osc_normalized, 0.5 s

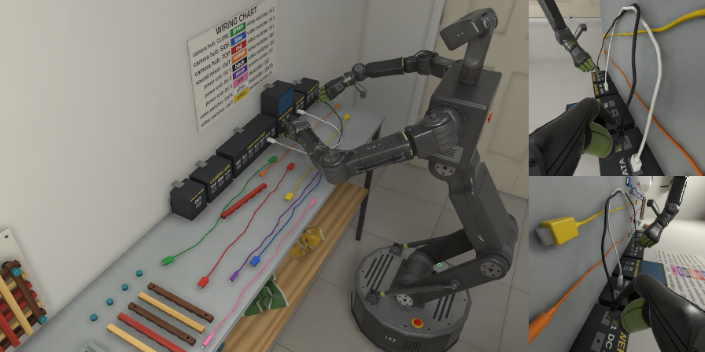R 654 -271 904, 82 6 -57, -7 100 0, 1, tips 15 36 124, 16 58 126, 7 46 63, -10 43 56, -22 42 51. L 654 69 903, 81 -6 -58, 7 100 0, 1, tips 15 -35 124, 16 -56 126, 6 -45 63, -10 -43 56, -22 -42 51. Base. Camera -97 1438 1911, 41 -67 -62, -86 -52 -1

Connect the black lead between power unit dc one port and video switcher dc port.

[0.056, -0.004, -0.067, 0.004, -0.005, 0.001, 1.00, -0.003, 0.008, -0.003, 0.000, -0.010, -0.005, 0.000, 0.000, 0.000, 0.000, 0.000, 0.000, 0.000, 0.000, 0.000, 0.057, -0.008, -0.056, 0.002, -0.001, -0.014, 1.00, 0.001, -0.011, -0.002, 0.006, 0.010, -0.007, 0.000, 0.000, 0.000, 0.000, 0.000, 0.000, 0.000, 0.000, 0.000, 0.000, 0.000, 0.000]
